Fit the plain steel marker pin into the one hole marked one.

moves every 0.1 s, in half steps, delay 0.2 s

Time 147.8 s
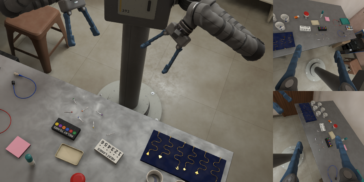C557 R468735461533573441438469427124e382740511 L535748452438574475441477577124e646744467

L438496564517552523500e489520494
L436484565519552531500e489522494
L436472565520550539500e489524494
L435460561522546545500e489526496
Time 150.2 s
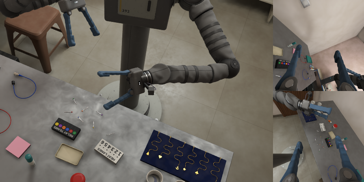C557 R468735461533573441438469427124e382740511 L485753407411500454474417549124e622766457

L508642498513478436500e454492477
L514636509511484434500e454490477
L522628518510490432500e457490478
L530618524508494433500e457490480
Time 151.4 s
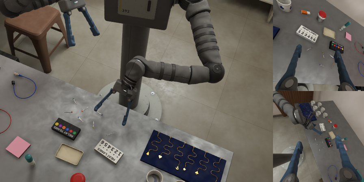C557 R468735461533573441438469427124e382740511 L495807413461574445409477535124e604763449

L524522515500508471500e482494493
L519518512501506477500e487496495
L514512509501504484500
L509508506
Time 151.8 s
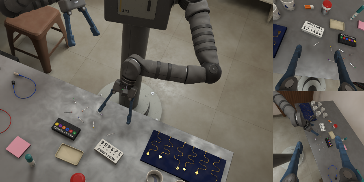C557 R468735461533573441438469427124e382740511 L499811416472580447408493538124e601762448

hold
hold
hold
L498504492506484499460
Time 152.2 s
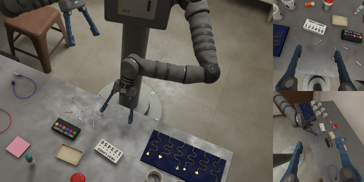C557 R468735461533573441438469427124e382740511 L501813417477582447408500540124e600762448

L497508484512466499460
L492514473518442500460
L491518465523424501460
L489522459520408500460
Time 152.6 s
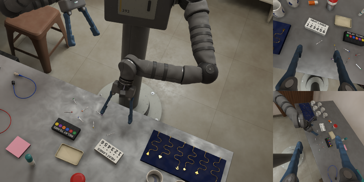C557 R468735461533573441438469427124e382740511 L501814416482584448405498530108e597762447

L489526457518400498460
L489528457511394496460
L489530459505394495478
L491530465498400492500
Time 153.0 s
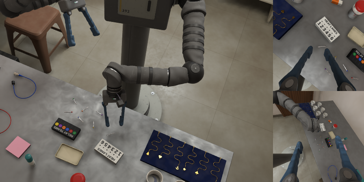C557 R468735461533573441438469428124e382740511 L500818409507590456402498481035e581760445

L494530471494410491500
L495528478492422489500
L499528484490434490500
L500524492490448490500
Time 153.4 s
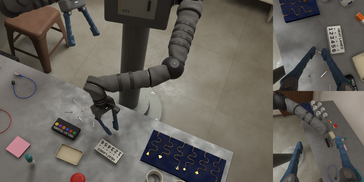C557 R468735461533573441438469428124e382740511 L498823403535588469430502428023e554756449

L501520496490460492500
L502514498493474495500
hold
hold
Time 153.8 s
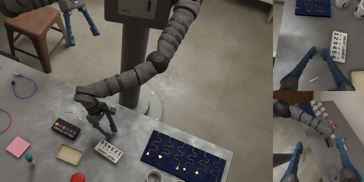C557 R468735461533573441438469427124e382740511 L498827402546585475452501413023e541756455

hold
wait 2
L500504500
L498506500
L498510500
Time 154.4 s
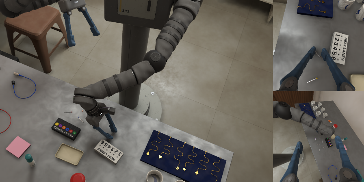C557 R468735461533573441438469427124e382740511 L498827401547585475453500412023e540756456

L500510500
L500510500
L500510500
L500500500
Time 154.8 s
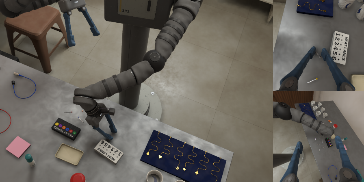C557 R468735461533573441438469427124e382740511 L498828401547585475453500412023e540757456

hold
hold
hold
hold
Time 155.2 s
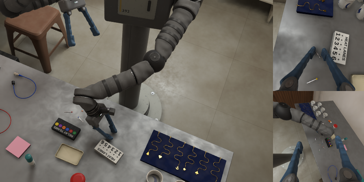C557 R468735461533573441438469427124e382740511 L498828401547585475453500412023e540757456

hold
L500502500500502500500
L498504498500504500477
L498506498
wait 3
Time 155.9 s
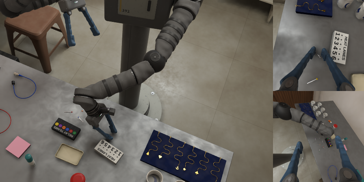C557 R468735461533573441438469427124e382740511 L498828401546585474452500412016e540757456

hold
L500504500500502500500
L499504504500514500500
L496504509500528500500
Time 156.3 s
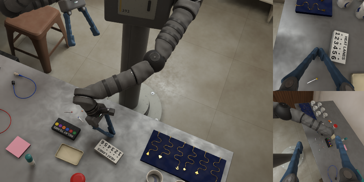C557 R468735461533573441438469427124e382740511 L498828401546585474452500413000e540757456

L495504513500544500500
L492506518500552498500
L492506522500556498500
L491506524500556498500
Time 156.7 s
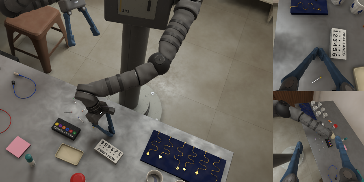C557 R468735461534573441438469427124e382740511 L497828402542585467438500421000e545758454

L492506528500556498500
L492506530500556498500
L492506532498554498500
L493506534498554498500
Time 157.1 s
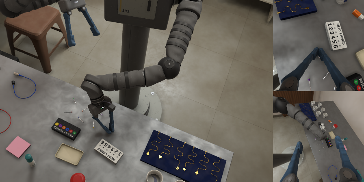C557 R468735461534573441438469427124e382740511 L496828406531584454417500444000e556760450

L495506536498552498500
L496504540495550497500
L498504541495546497500
L499504545493544497500
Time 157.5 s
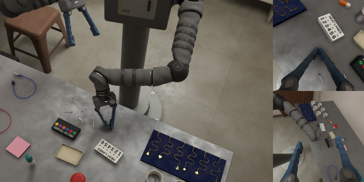C557 R468735461534573441438469427124e382740511 L494828412515582445403500474000e567762448

L501504545494542499500
L504502546492540500500
L508502547492538500500
L508502549490536500500
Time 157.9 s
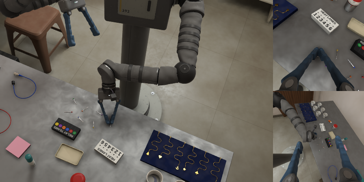C557 R468735461534573441438469427124e382740511 L495828418501579439400500497000e575763447

L511502551490532500500
L511504551490530502500
L513502550488528502500
L515504552488526502500
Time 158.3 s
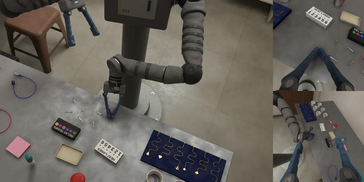C557 R468735461534573441438469427124e382740511 L496828425491576436401500514000e581763447

L517504552488524502500
L517504550488522502500
L516504546490518502500
L514504538490514502500
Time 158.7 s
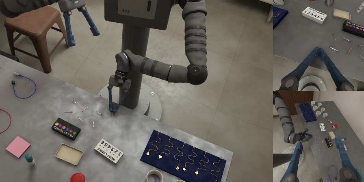C557 R468735461534573441438469427124e382740511 L498828434478570432405500530000e588765448

L513506534494510501500
L512506530495508503500
L512506526496506503500e509504502
L509506523496506501500e507504503
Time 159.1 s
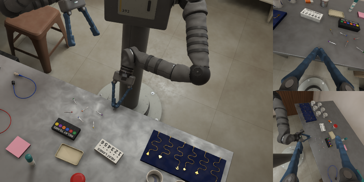C557 R468735461534573441438469427124e382740511 L500827439473566430407500536000e591767448

L508506519498504500500e504504501
L507506515
L507506513500502500500
L504506511
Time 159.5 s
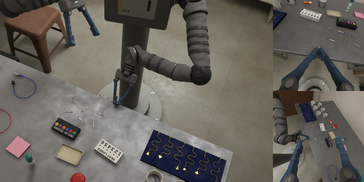C557 R468735461534573441438469427124e382740511 L501827442470564429408500539000e592767449

hold
hold
hold
hold
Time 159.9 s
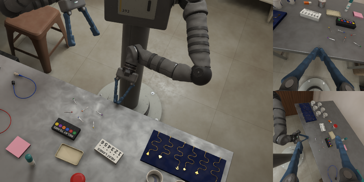C557 R468735461534573441438469427124e382740511 L502827443469564429408500540000e592768449

hold
L500504500
L500502500500500500510
L500502498500500500507
L500502498
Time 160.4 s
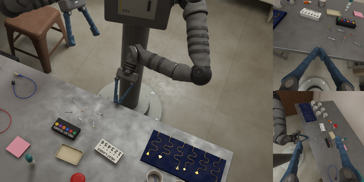C557 R468735461533573441438469427124e382740511 L502827444469564429408500540000e592768449

hold
L498500498
L500500500500500500500
L503502505
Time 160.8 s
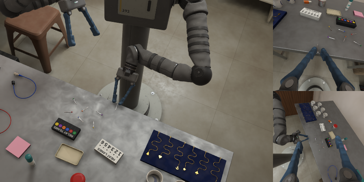C557 R468735461533573441438469427124e382740511 L502828444469564430408500540014e593768449

L504508509
L504514511
L504514507
L500510502
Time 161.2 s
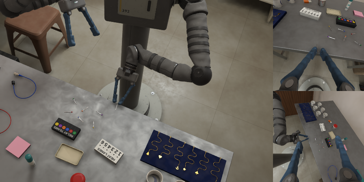C557 R468735461533573441438469427124e382740511 L502828445469564430408500540013e593768449

L500508500
hold
hold
L503498504502500500505
L503486504
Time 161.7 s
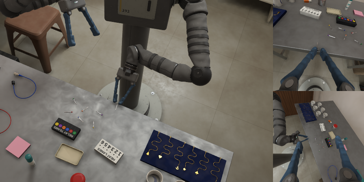C557 R468735461533573441438469427124e382740511 L502829445469564429408500540013e593769450

L498470490505500497500
L492462471507500496500
L487480458509500496500
L487504458509500496500
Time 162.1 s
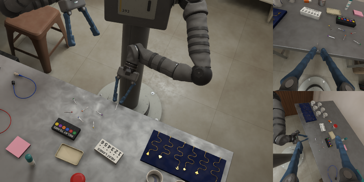C557 R468735461533573441438469427124e382740511 L503827445470565430408500540018e593769449

L492514471507500496500
hold
L499504494
hold
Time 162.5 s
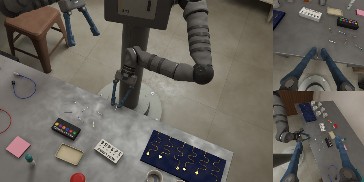C557 R468735461533573441438469427124e382740511 L501826439471569434408500540018e593763447

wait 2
L500502500
L500506500
L500510500
L500510500
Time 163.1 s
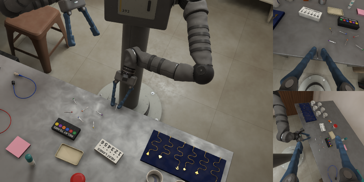C557 R468735461533573441438469427124e382740511 L501827438471569434408500540018e593763447

L500512500
L500500500
hold
hold
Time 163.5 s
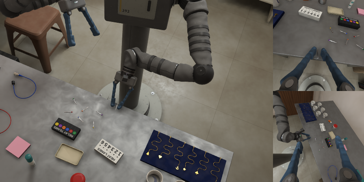C557 R468735461533573441438469427124e382740511 L501828438471569434408500540018e593763447

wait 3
L500500502
L500500502500500500482
hold
L500498502
hold
hold
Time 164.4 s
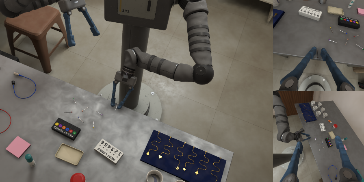C557 R468735461533573441438469427124e382740511 L501828439471569434408500540018e593763447

hold
L500502500
L503504504
L504506507498500500500
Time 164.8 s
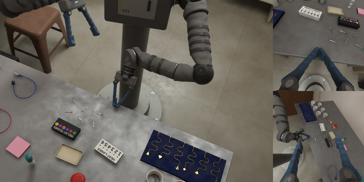C557 R468735461533573441438469427124e382740511 L501827439471569434408500540000e593763447

L506506511495500503500
L505504515493500504500
L508504517491500504500
L506504517493500504500
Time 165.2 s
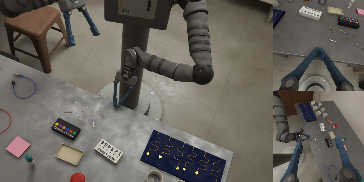C557 R468735461534573441438469427124e382740511 L501828440470567432408500540000e594765448

L505502515
L504502511
L504500509
L504500509
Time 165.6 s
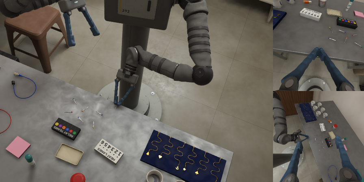C557 R468735461534573441438469427124e382740511 L502828442469564430408500540000e594768449

hold
hold
hold
L500498500500500500513
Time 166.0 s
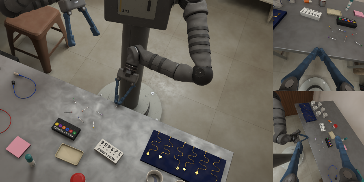C557 R468735461534573441438469427124e382740511 L503828443469564430408500540000e594768449

hold
hold
hold
hold
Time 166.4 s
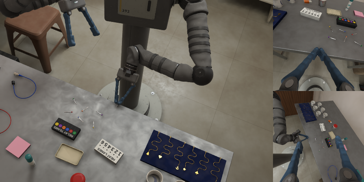C557 R468735461533573441438469427124e382740511 L503828443469564430408500540004e594768449

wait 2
L503500504
L504502507
L504508511
L504514511
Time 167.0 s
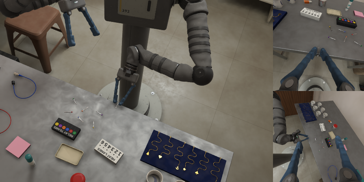C557 R468735461533573441438469427124e382740511 L503828444469564430408500540013e594769450

L504514507
L500510502
L500506498
hold
